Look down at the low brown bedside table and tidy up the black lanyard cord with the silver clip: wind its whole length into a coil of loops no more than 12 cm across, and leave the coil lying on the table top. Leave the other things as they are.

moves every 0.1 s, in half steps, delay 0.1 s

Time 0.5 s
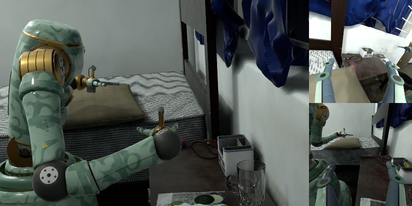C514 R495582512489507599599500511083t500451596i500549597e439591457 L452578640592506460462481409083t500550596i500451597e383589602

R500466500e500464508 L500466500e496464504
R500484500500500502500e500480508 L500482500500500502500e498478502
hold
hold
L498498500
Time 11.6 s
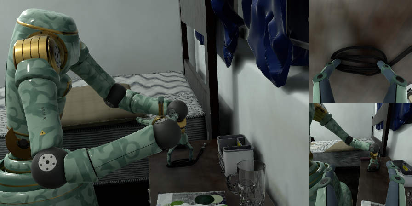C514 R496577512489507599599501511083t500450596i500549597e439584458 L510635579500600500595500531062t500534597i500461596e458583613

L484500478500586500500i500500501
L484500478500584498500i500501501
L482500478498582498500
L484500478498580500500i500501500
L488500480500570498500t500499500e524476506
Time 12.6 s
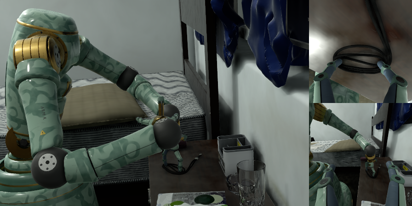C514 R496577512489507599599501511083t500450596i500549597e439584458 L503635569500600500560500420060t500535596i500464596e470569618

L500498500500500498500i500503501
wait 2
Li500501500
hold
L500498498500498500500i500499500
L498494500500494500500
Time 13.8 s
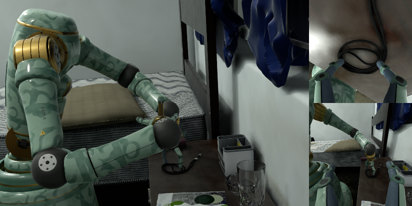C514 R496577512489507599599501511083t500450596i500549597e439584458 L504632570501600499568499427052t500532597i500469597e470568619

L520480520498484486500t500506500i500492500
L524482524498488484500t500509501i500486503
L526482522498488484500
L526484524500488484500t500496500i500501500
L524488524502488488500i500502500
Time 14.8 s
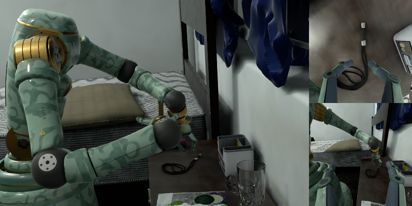C514 R496577512489507599599501511083t500450596i500549597e439584458 L518627581517598505584488447021t500517595i500485595e469564623

L522510518510488510500t500495499i500507499
L516508516508490508500t500505502i500493503
L510506510506494506500
L506502506
hold
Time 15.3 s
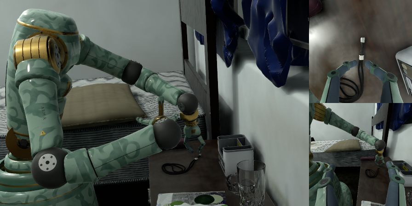C514 R496577512489507599599501511083t500450596i500549597e439584458 L523630585508599514589499455016t500515596i500488596e473565617

hold
hold
L500504500
L500512502
L500520502502502500500
L500524500
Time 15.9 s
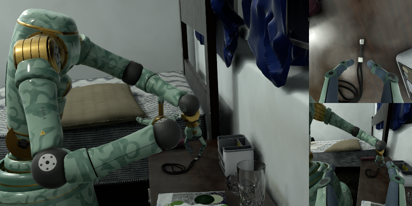C514 R496577512489507599599501511083t500450596i500549597e439584458 L524631586508599515589500455022t500517596i500484597e474566616

L500520500
L500512500
hold
L498500500
Lt500495500i500505500
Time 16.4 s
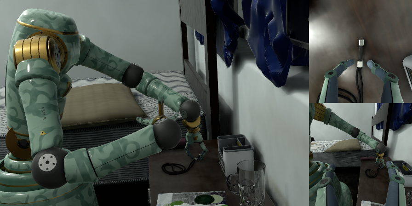C514 R496577512489507599599501511083t500450596i500549597e439584458 L524635586508599515589500454022t500516596i500484597e474567614

hold
Lt500495500
Lt500495500i500505500
Lt500495500i500505500
Lt500495500i500505500
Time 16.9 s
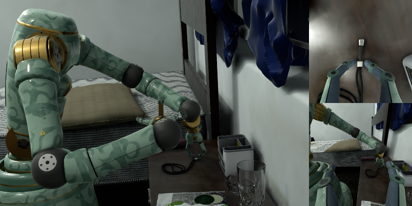C514 R496577512489507599599501511083t500450596i500549597e439584458 L524635586508599515589500454011t500511597i500489597e474567614

Lt500495500i500505500
L498500502500502500500t500497499i500504499
Lt500493496i500511495
L498502502t500489494i500516491
Li500516491
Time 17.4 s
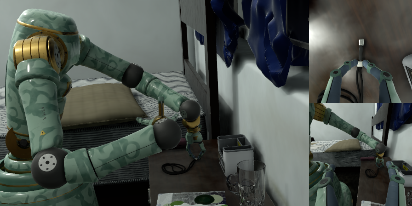C514 R496577512489507599599501511083t500450596i500549597e439584458 L524635586508599515588500453006t500508596i500491597e474567614

Lt500489495i500516492
hold
Li500515493
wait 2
L496498502500498500500
L494494502500494500500
L490490502500486500500
L482486504498474500500t500493497i500510496
L472484506496456500500t500493497i500510495
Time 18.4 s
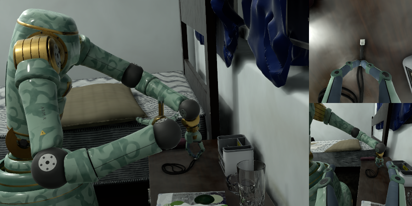C514 R496577512489507599599501511083t500450596i500549597e439584458 L523634586507599516591500458000t500506595i500495595e473567615

L464482507494440500500t500495497i500508496
L460484505494430502500t500498499i500504498e484500520
L460486503494424502500e484502518
L464490499496420500500e482506514
L466492495496418498500
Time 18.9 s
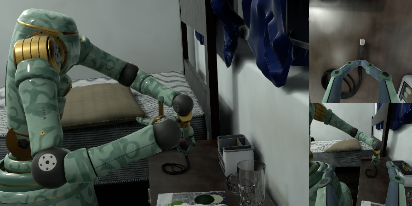C514 R496577512489507599599501511083t500451596i500549597e439584458 L514631587499599512599500511000t500506595i500495595e469567621

L470492491496418498500
L474490488496420498500
L480492488496420496500
L482494486496418496500
L484496486498416496500
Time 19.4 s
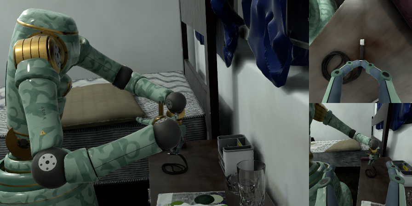C514 R496577512489507599599501511083t500450596i500549597e439584458 L507629585494600505565500576000t500506595i500495595e464570623

L488496486498418496500
L492496486500418496500
L492498486500416496500
L494500488500416496500
L494500490500418496500
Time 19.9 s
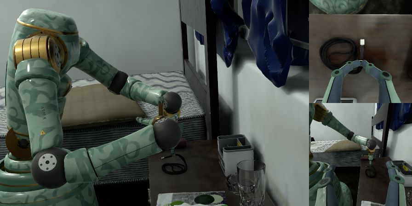C514 R496577512489507599599501511083t500451596i500549597e439584458 L504628581496600500495500600000t500506595i500495595e459575623

L496500490502418496500
L496500490504418496500
L496502492504418496500
L496506494502420498500
L496508494502428498500
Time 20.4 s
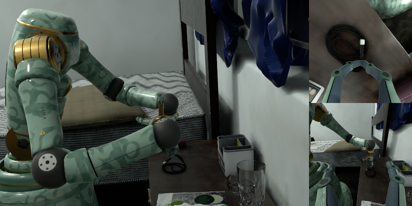C514 R496577512489507599599501511083t500450596i500549597e439584458 L503629578500600500427500569000t500506595i500495595e456580620

L496510494504440498500
L496514496502458498500e498510488
L498514498500472500500
L498510500500486500500
L498506500
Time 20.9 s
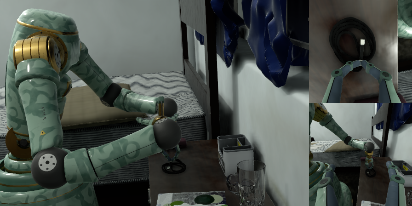C514 R496577512489507599599501511083t500450596i500549597e439584458 L503632577501600502404500527000t500506595i500495595e454584616

hold
hold
hold
Lt500498499i500503499
Lt500501500i500499500
Lt500504501i500495501
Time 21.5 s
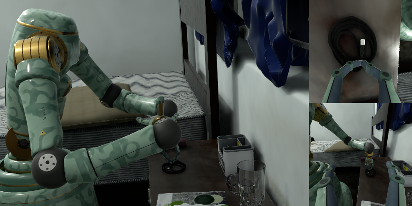C514 R496577512489507599599501511083t500450596i500549597e439584458 L502633577501600502403500525000t500506595i500495595e453584616

Lt500505501i500494501
hold
Li500497501
Lt500502500i500498501
L500494500t500501500
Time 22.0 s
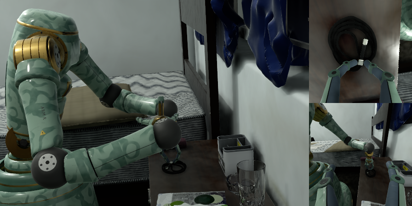C514 R496577512489507599599501511083t500450596i500549597e439584458 L502633577501600502403500525011t500511596i500489597e453584616

L498488500t500503500i500497500
L498480500t500502500
L496470500500500498500t500506500i500493500
L492458500500500494500
L486448502498500492500t500511500i500489500
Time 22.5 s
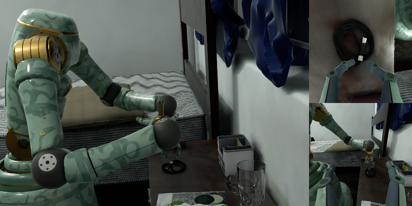C514 R496577512489507599599501511083t500450596i500549597e439584458 L502628577502600502403501525021t500516596i500484597e454583617

L482438502498500488500t500509500i500491500
L480432502498500486500t500509500i500491500
L476428502498500484500t500511500i500488500
L474426502496500482500t500509500
L474428502496500482500t500514500i500485500
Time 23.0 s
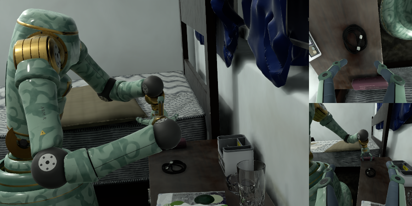C514 R496577512489507599599501511083t500450596i500549597e439584458 L497611578514599500404514525050t500531597i500470597e451580624

L478436502498500484500t500508500i500491500
L482446502498500488500t500512500i500487500
L486460502498500492500t500506499i500492499
L490474502500500494500t500507499i500493499
L494484500500500496500t500504500
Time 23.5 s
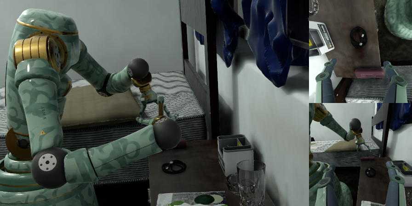C514 R496577512489507599599501511083t500450596i500549597e439584458 L493597578526597498406525525081t500546596i500454597e449577628

hold
hold
hold
hold
hold
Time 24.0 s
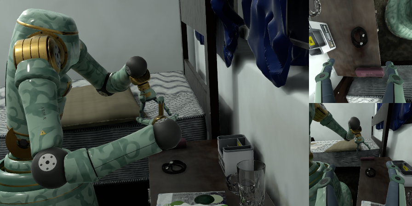C514 R496577512489507599599501511083t500450596i500549597e439584458 L492596578527596498407526525083t500550597i500451596e449576629

hold
hold
hold
hold
hold
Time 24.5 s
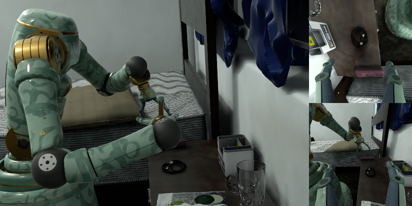C514 R496577512489507599599501511083t500450596i500549597e439584458 L492596578527596498407526525083t500550597i500451596e449576629

done
